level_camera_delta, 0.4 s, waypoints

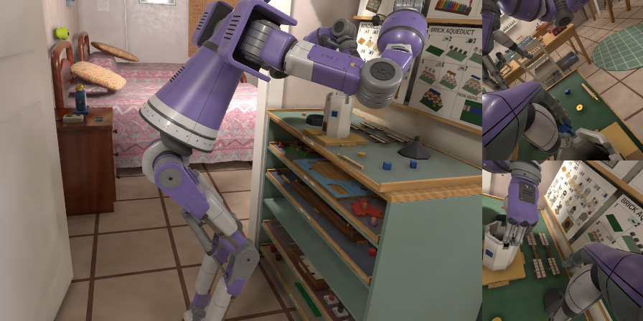R 489 151 1240, 0 100 0, 47 0 88, 96, tips 15 -11 123, 23 105 125, 6 105 125, -10 40 66. L 394 222 1395, 0 100 -1, -29 1 96, 11, tips 15 -34 124, 24 -60 125, 6 -59 125, -10 -43 55. Base. Camera 1235, 2 35 94, 100 -5 0

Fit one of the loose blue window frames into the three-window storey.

Rt500500501i500501500m500500500r500501499 L499512498500502501489t501491497i499504498m500504498r500500500 B500500500
